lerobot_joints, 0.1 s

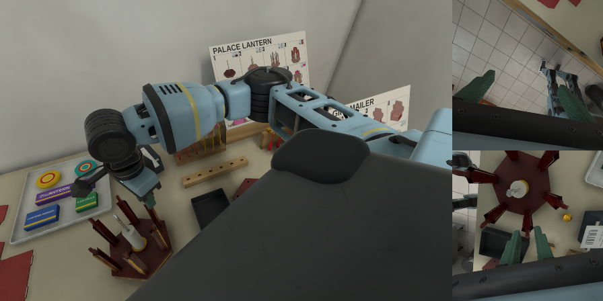R joints 97 30 -87 105 81 -91 -25, 444 -102 952, 0 -1 -100, 98 17 0, 24. L joints 130 90 -82 132 -69 112 -134, 279 403 1147, 0 0 -100, 0 -100 0, 110. Torso joints 473. Base. Head -45 46. Camera 125 -57 1393, 49 -49 -72, -71 -71 0
{"right_j1.pos": 97.4, "right_j2.pos": 29.6, "right_j3.pos": -86.5, "right_j4.pos": 105.3, "right_j5.pos": 81.1, "right_j6.pos": -91.2, "right_j7.pos": -24.6, "right_grip.pos": 22, "left_j1.pos": 130.4, "left_j2.pos": 89.9, "left_j3.pos": -82.2, "left_j4.pos": 131.8, "left_j5.pos": -68.8, "left_j6.pos": 112.3, "left_j7.pos": -133.8, "left_grip.pos": 100, "t1.pos": 472.8, "forward.pos": 0.0, "left.pos": 0.0, "turn_left.pos": 0.0, "pan.pos": -45.0, "tilt.pos": 46.3}

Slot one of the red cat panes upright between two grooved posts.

{"right_j1.pos": 97.7, "right_j2.pos": 29.6, "right_j3.pos": -86.3, "right_j4.pos": 105.4, "right_j5.pos": 81.4, "right_j6.pos": -91.5, "right_j7.pos": -24.6, "right_grip.pos": 22, "left_j1.pos": 130.4, "left_j2.pos": 89.9, "left_j3.pos": -82.2, "left_j4.pos": 131.8, "left_j5.pos": -68.8, "left_j6.pos": 112.3, "left_j7.pos": -133.8, "left_grip.pos": 100, "t1.pos": 472.8, "forward.pos": 0.0, "left.pos": 0.0, "turn_left.pos": 0.0, "pan.pos": -44.9, "tilt.pos": 46.3}
